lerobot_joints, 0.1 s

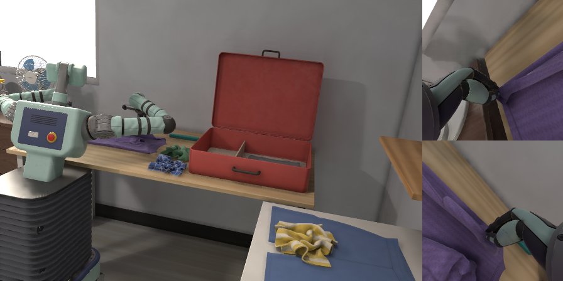R joints 78 78 -38 122 96 -103 92, 570 -237 94, 0 0 -100, 100 -1 0, 0, tips 13 38 102, 18 45 105, 3 44 104. L joints 75 77 -43 111 86 -96 90, 616 284 52, 0 0 -100, -99 -17 0, 0, tips 16 -41 102, 20 -49 106, 4 -41 102. Torso joints 88. Base. Camera -1454 -1120 748, 93 21 -31, 25 -97 8
{"right_j1.pos": 78.0, "right_j2.pos": 78.0, "right_j3.pos": -38.3, "right_j4.pos": 121.6, "right_j5.pos": 95.9, "right_j6.pos": -102.5, "right_j7.pos": 92.3, "right_grip.pos": 0, "right_thumb_x.pos": 12.5, "right_thumb_y.pos": 37.8, "right_thumb_z.pos": 102.2, "right_index_x.pos": 18.0, "right_index_y.pos": 45.4, "right_index_z.pos": 105.0, "right_middle_x.pos": 3.0, "right_middle_y.pos": 43.9, "right_middle_z.pos": 104.3, "left_j1.pos": 75.0, "left_j2.pos": 76.8, "left_j3.pos": -42.8, "left_j4.pos": 111.1, "left_j5.pos": 86.3, "left_j6.pos": -95.7, "left_j7.pos": 90.5, "left_grip.pos": 0, "left_thumb_x.pos": 16.1, "left_thumb_y.pos": -41.1, "left_thumb_z.pos": 101.7, "left_index_x.pos": 19.6, "left_index_y.pos": -49.4, "left_index_z.pos": 105.8, "left_middle_x.pos": 3.9, "left_middle_y.pos": -41.4, "left_middle_z.pos": 102.2, "t1.pos": 87.8, "forward.pos": 0.0, "left.pos": 0.0, "turn_left.pos": 0.0}

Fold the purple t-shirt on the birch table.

{"right_j1.pos": 76.0, "right_j2.pos": 79.9, "right_j3.pos": -38.2, "right_j4.pos": 125.4, "right_j5.pos": 95.4, "right_j6.pos": -101.5, "right_j7.pos": 94.2, "right_grip.pos": 0, "right_thumb_x.pos": 16.4, "right_thumb_y.pos": 59.0, "right_thumb_z.pos": 90.9, "right_index_x.pos": 16.2, "right_index_y.pos": 28.2, "right_index_z.pos": 96.6, "right_middle_x.pos": 3.7, "right_middle_y.pos": 36.6, "right_middle_z.pos": 100.1, "left_j1.pos": 74.0, "left_j2.pos": 77.6, "left_j3.pos": -42.8, "left_j4.pos": 112.6, "left_j5.pos": 85.9, "left_j6.pos": -95.2, "left_j7.pos": 91.2, "left_grip.pos": 0, "left_thumb_x.pos": 16.7, "left_thumb_y.pos": -59.9, "left_thumb_z.pos": 91.2, "left_index_x.pos": 16.0, "left_index_y.pos": -28.3, "left_index_z.pos": 95.7, "left_middle_x.pos": 4.4, "left_middle_y.pos": -39.0, "left_middle_z.pos": 100.9, "t1.pos": 87.8, "forward.pos": 0.0, "left.pos": 0.0, "turn_left.pos": 0.0}
